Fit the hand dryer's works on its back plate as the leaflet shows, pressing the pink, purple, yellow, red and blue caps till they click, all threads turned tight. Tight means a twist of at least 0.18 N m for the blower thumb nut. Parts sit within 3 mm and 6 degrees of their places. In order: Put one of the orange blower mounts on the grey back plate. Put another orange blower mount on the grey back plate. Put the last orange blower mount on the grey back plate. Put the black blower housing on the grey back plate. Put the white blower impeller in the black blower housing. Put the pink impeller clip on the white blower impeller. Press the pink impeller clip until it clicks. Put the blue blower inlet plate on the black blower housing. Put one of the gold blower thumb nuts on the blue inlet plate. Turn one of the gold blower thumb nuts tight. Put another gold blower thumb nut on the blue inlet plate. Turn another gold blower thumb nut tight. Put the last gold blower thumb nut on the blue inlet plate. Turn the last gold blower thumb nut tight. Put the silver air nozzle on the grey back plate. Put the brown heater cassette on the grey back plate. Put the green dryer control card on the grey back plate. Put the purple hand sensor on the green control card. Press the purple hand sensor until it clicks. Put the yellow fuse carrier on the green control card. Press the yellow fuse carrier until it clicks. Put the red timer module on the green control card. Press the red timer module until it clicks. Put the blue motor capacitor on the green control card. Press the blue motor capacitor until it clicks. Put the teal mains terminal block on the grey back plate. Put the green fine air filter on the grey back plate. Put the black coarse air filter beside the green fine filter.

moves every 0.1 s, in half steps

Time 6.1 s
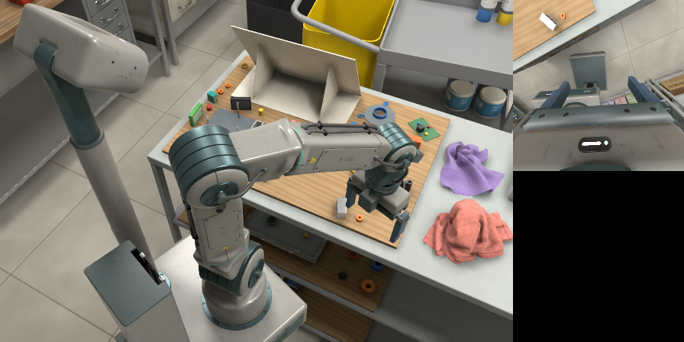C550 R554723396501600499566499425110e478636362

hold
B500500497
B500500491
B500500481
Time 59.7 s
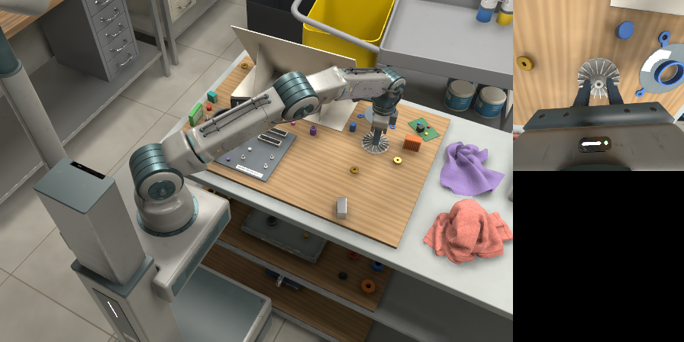C550 R586790519500600500529500596030e516703474

hold
R500500500
R500500500500500498479
hold
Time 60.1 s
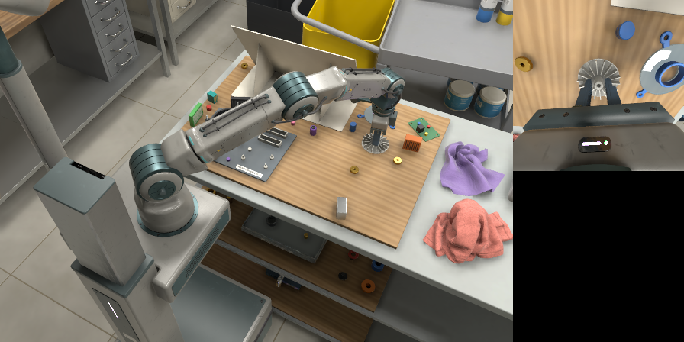C550 R586791519500600500529500596024e516702474

hold
hold
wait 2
R496474500
R486452502
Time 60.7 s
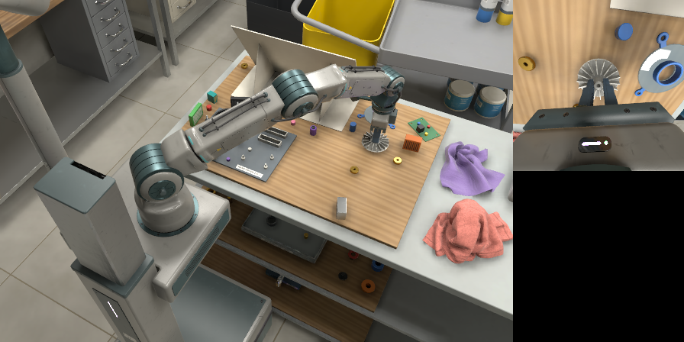C550 R586787519501600500529499596016e515701474

R456444507
R426454512
R406466515
R398478515
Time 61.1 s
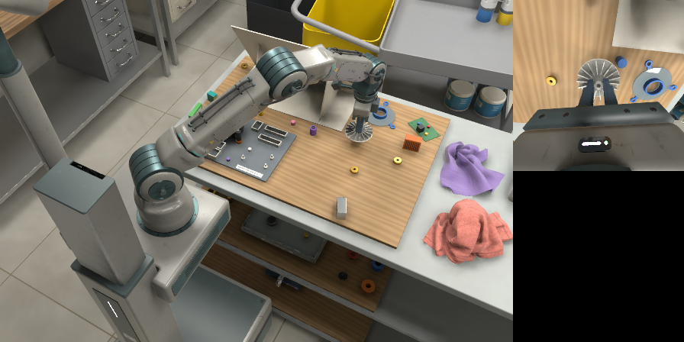C550 R569778522501600500529499596016e508683472

R396484515
R396484517500500502500
R398484517
R398484517
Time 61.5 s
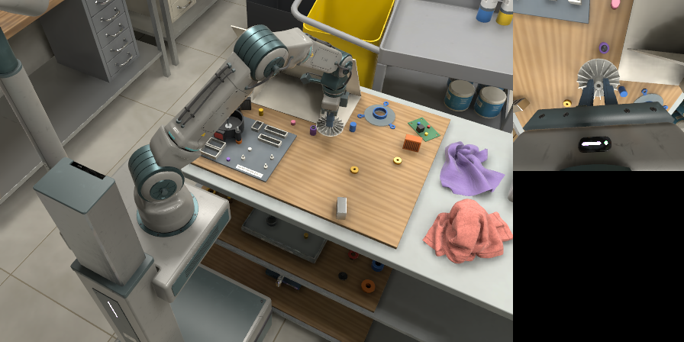C550 R546775525501600501529499596016e497669472

R396486515
R396484517
R398484517
R398486517
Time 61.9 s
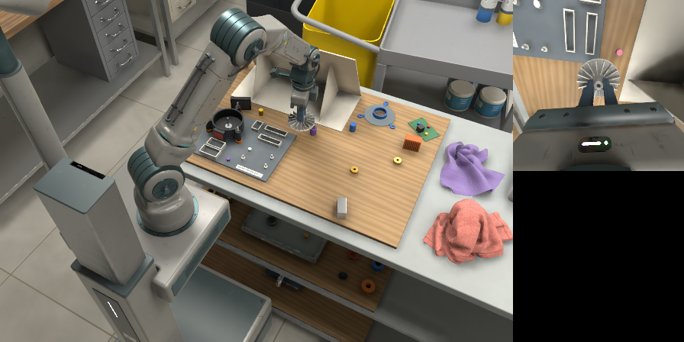C550 R527772529501600501529499596016e485658473

R396486517
R396484517
R398484515
R398486517
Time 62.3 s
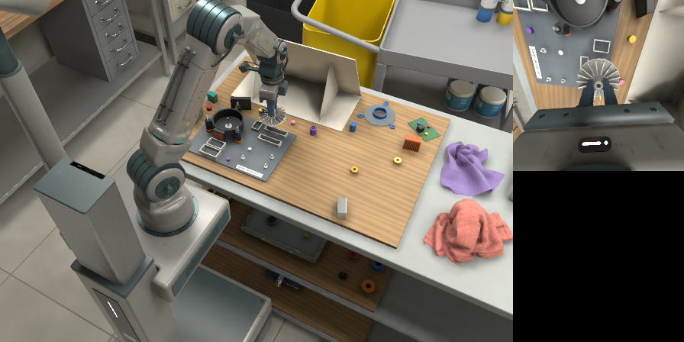C550 R501769532501600501529499596016e473651474

R398486517
R398484517
R398484517
R400488517
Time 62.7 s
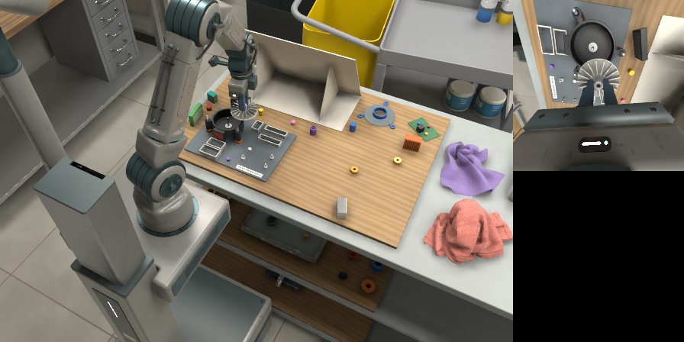C550 R479766536501600501529499596016e462647474

R416506514
R440526510
R470534505
R490532502
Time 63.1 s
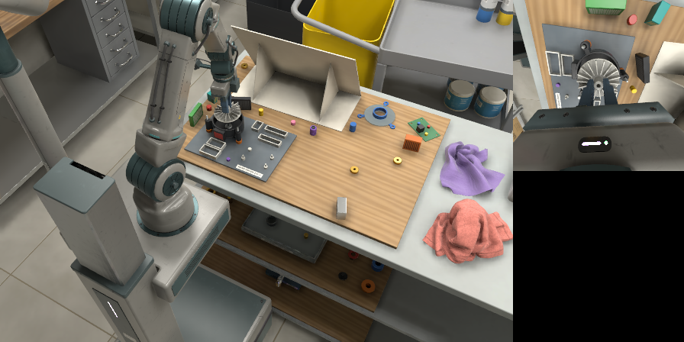C550 R468770538501600500529500596016e458647478

R500520500
hold
hold
hold
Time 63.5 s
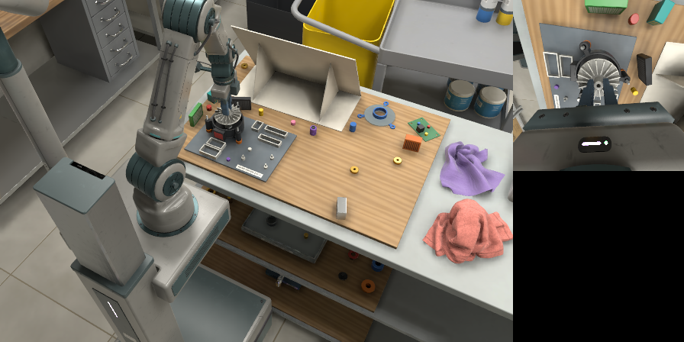C550 R468772538500600500529499596016e459648480

R500506500
R500514498
R500522498
R500526500
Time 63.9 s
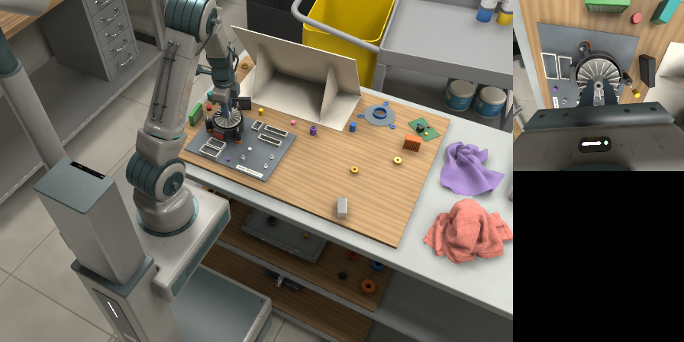C550 R468776538500600500529500596016e460649481

R500532500
R500534500
R500528500
R500520500
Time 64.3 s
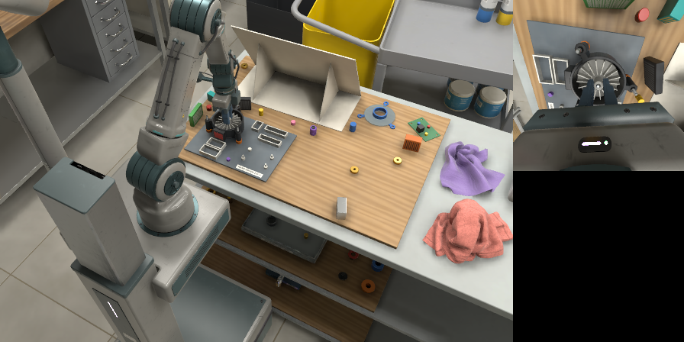C550 R468783538500600500529499596016e462652486

R500510500
hold
hold
R500500500500500500510
hold
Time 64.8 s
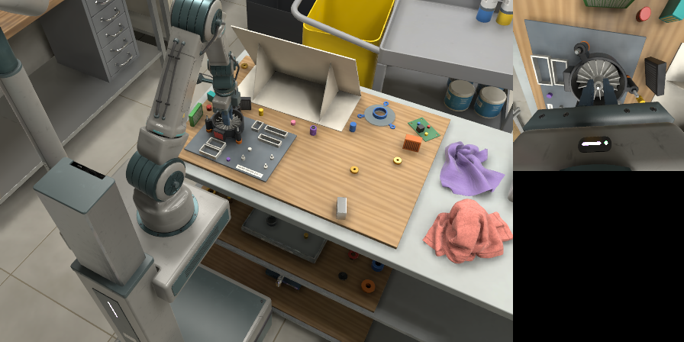C550 R468783538500600501529499596016e462653487

hold
hold
R500496500
R502474500500502500500
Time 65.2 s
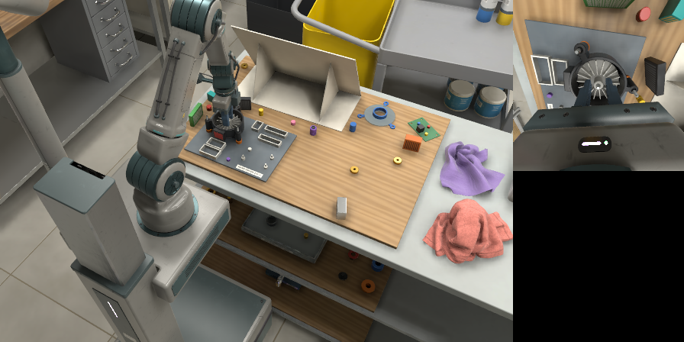C550 R468783538500600500529500596026e462653487

R510452502500508500500
R540452503500534500500
R572466508500562500500
R592490513498576500500
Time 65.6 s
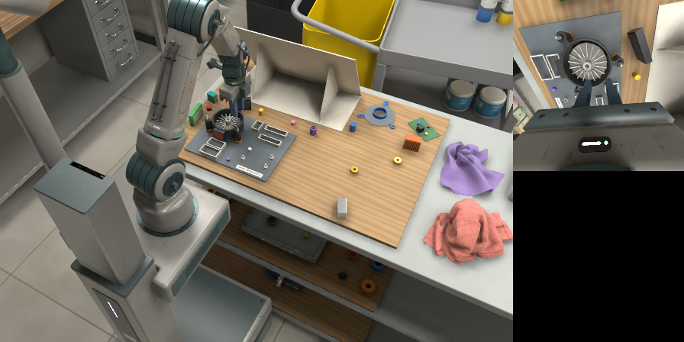C550 R479774539501600500558499582026e462650481

R598506513498582500500
R600514513500586500500
R602514513502586500506
R602514513502584500500
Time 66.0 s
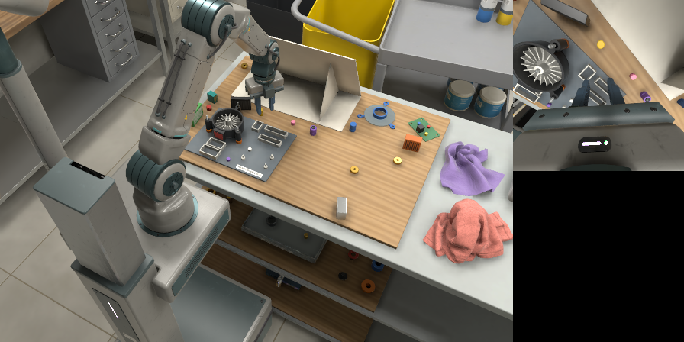C550 R501777542500600500595500530032e468656487

R600516511500584500500
R596522511500580498500
R586530511500572498500e525546539
R552538508500544500500
